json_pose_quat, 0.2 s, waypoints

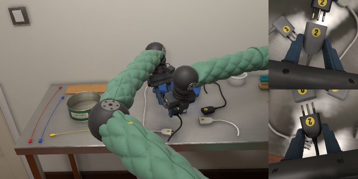R 705 -144 872, 32 -12 -94, -36 -93 0, 34. L 793 -178 874, -38 15 -91, 36 93 0, 37. Camera 91 549 1564, 66 -53 -53, -66 -74 -9
{"right": {"position": [0.705, -0.144, 0.872], "rotation": [0.031, 0.967, -0.183, 0.173], "gripper": 0.034}, "left": {"position": [0.793, -0.178, 0.874], "rotation": [0.205, -0.181, -0.961, -0.039], "gripper": 0.037}}

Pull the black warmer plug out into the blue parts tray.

{"right": {"position": [0.694, -0.140, 0.873], "rotation": [0.031, 0.967, -0.183, 0.172], "gripper": 0.017}, "left": {"position": [0.793, -0.178, 0.875], "rotation": [0.203, -0.181, -0.962, -0.039], "gripper": 0.021}}
